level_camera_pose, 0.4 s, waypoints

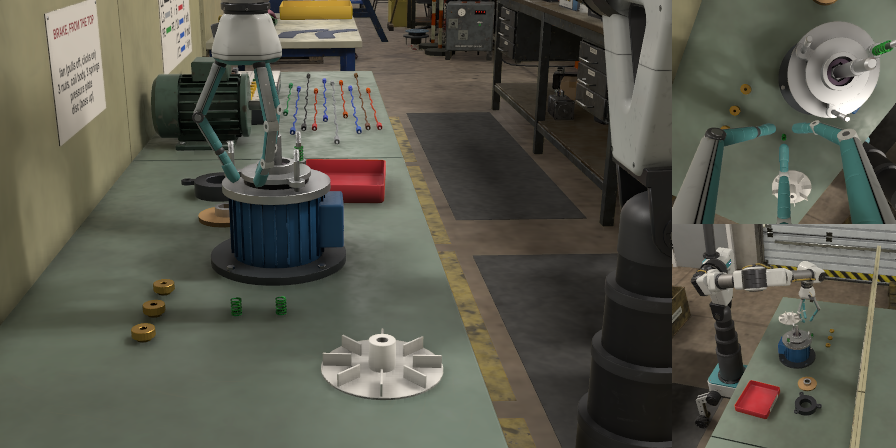R -112 299 1072, -1 100 -1, 100 1 2, 29, tips 0 -21 199, 18 10 199, -18 10 199. Base. Camera 466, 0 32 95, 100 1 0
R472575518499600499600501502029t500500500i500500500m500500500 B500500500

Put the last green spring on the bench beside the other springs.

R482557552500600500600500502029
